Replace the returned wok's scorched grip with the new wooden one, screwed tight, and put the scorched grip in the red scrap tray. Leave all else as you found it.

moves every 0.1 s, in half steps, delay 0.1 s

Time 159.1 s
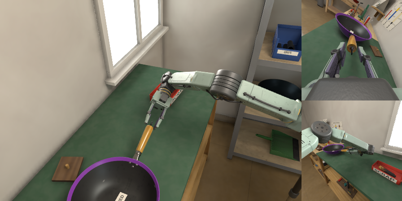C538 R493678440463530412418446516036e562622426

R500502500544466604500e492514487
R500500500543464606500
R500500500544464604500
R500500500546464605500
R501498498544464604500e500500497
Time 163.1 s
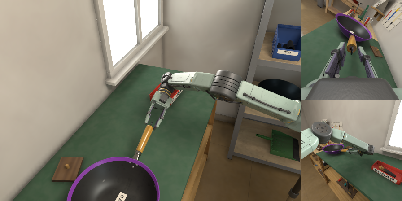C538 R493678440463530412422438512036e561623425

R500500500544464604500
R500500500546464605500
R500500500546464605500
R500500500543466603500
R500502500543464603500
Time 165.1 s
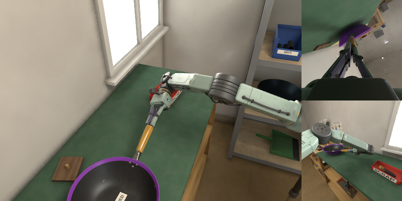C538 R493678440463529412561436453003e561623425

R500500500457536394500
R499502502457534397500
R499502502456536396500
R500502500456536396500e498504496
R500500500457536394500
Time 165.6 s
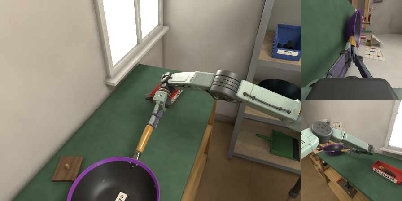C538 R493678440463529412468407483003e562622426

R500500500457534397500
R500500500457534397500
R500502500459534401530e500498497
R500502500466528416500
R500502500478518441500
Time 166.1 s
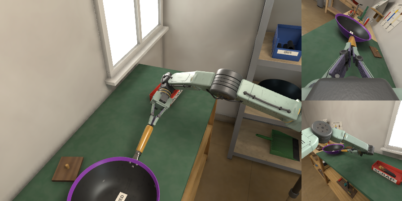C538 R493678440462529412409469528006e562622427

R500498500496504485500
R500498500514490529500
R500500500530478569500
R500500500538468592500
R500500500543464603500
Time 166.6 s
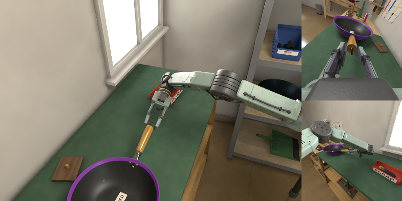C538 R493678440462530412414454521036e561622426

R500500500544464604500
R500500500546466603500
R500500500544466604500
R500500500544464604500
R500502500543464603500
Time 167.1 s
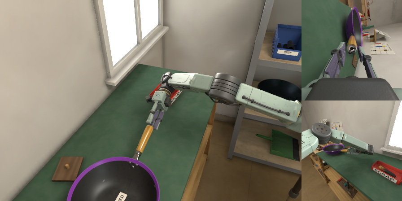C538 R493678440463530412486405474036e560625424

R500500500544464604500
R500500500544466604500e498502499
R500498500544466604500
R500500500544464604464e502498501
R500500500544464604500
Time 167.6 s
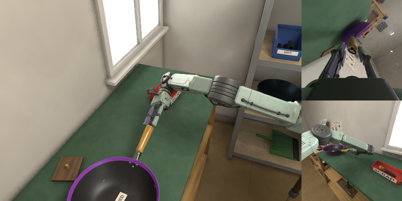C538 R493678440462530412572450452036e560626423

R500500500544466601500e502496501
R500500500536472584500
R500500500526478560500
R500500500514488532500
R500500500505496513500
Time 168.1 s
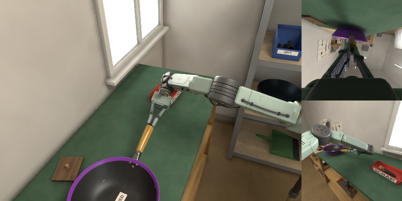C538 R493678440463530412592526470004e559626423

hold
hold
R500500500490506479500
R500500500480514455500
R500500500468524427500
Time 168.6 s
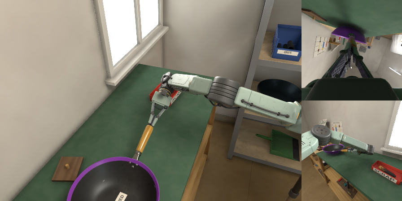C538 R493678440462530412592519467003e560626423

R500500500461530409500
R500500500456534399500
R500500500456536396500
R500500500456534396500
R500500500457534397500
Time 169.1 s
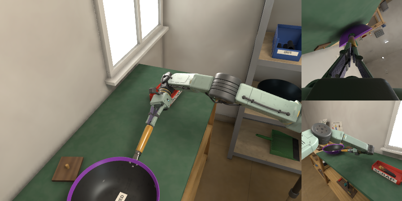C538 R493678440463530412560435453003e561623425

R500502500456534396500
R500502500456534396500
R500502500456534396500
R500500500458534395500e497502493
R500500500457534394500
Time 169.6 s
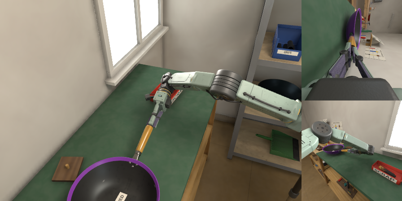C538 R493678440463529412469407483003e562622426

R500502500457534397500
R500502500456536396500
R500502500458534400530e501498498
R498500499466528413500
R498500499476520440500
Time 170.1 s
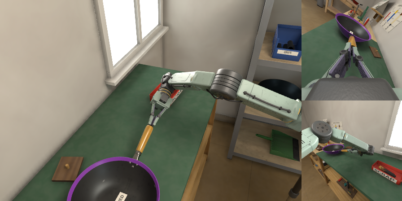C538 R493678440462529412409469529008e562622427

R500498500495504487500
R502500501514490529500
R500500500531476568500
R500500497540468593500
R500500500543464603500
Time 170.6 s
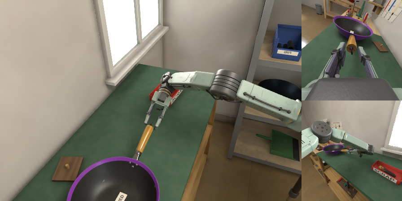C538 R493678440463530412414454521036e561622426

R500500500544466604500
R500500500544466604500
R500500500544464604500
R500500500544464601500
R500500500543466603500
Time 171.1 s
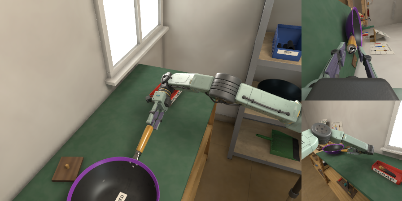C538 R493678440463530412486405473036e560625424

R500500500544466604500
R500502500546464605500e498504496
R500500500546464605500
R500500500545464607464e500498503
R500500500544464604500
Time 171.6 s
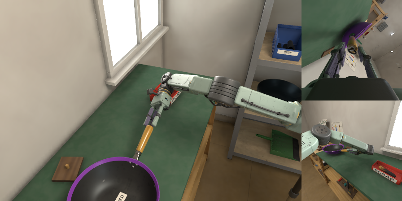C538 R493678440462530412573451452036e559626423

R500500500543466599500e502498501
R500500500536470584500
R500500500525480559500
R500500500505496513500
R500500500487510469500
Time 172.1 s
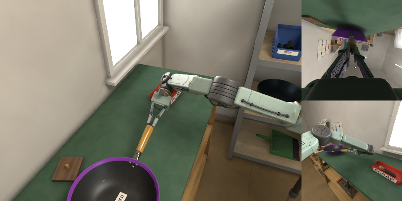C538 R493678440462530412592524469004e559626423

R500500500470522431500
R500500500461530409500
R500500500456536399500
R500500500456536396500
R500500500456536396500
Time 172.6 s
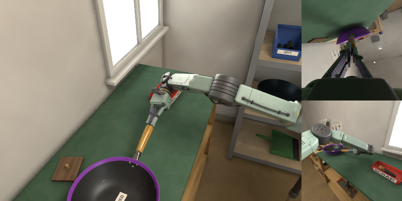C538 R493678440462530412573451452003e561624424

R500500500456534396500
R500500500456534396500
R500502500456536396500
R500502500457536394500
R500502500456534396500e498504496
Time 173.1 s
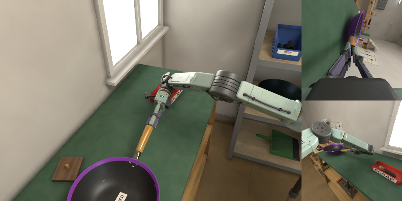C538 R493678440462529412488404473003e562622426

R500500500456534396500
R500500500457534397500
R500500500457534394500
R500502500459534398530e500500500
R500502500465528414500
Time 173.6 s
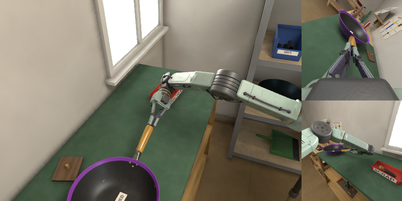C538 R493678440463529412414453521003e562622427

R500502500477518442500
R500498500495504487500
R500498500514490529500
R498500499531478568500
R498500499541468592500
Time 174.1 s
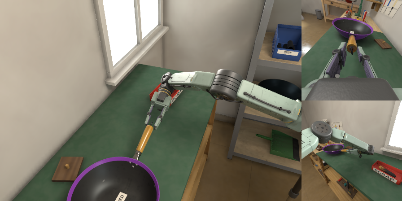C538 R493678440463530412409471529036e562622426

R500500500543464603500
R500500500543464606500
R500502500543466603500
R500500500544466601500
R500500500544464604500
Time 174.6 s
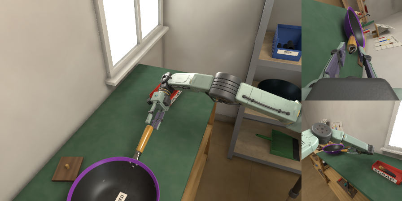C538 R493678440463529412467407483036e560624424

R500500500546464605500
R500500500544466604500
R500500500544466604500e498502496
R500500500544464604500
R500500500546464605464e500498500
